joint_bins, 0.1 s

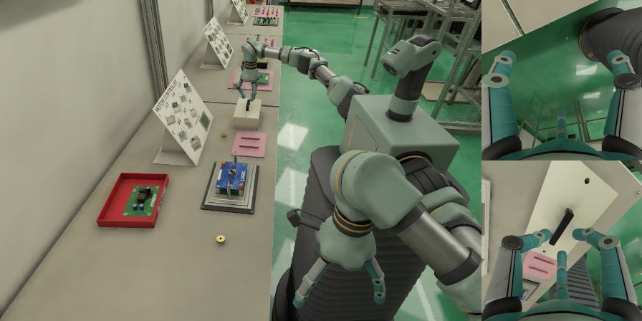R joints 115 81 -115 55 -122 111 -52, 363 -723 137, 0 0 -100, -98 17 0, 40, tips 0 -28 147, 25 14 147, -24 14 147. L joints 148 77 -113 122 -119 147 -101, 299 395 311, 0 0 -100, 0 -100 0, 142, tips 0 82 147, 71 -41 147, -71 -41 147. Torso joints 358. Base. Camera 492 703 823, -5 -79 -61, -100 5 1

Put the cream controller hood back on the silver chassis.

124 129 128 128 131 124 130 72 128 128 128 128 128 128 128 128 128 128 128 128 128 128 128 128 255 128 128 128 128 128 128 128 128 128 128 128 128 128
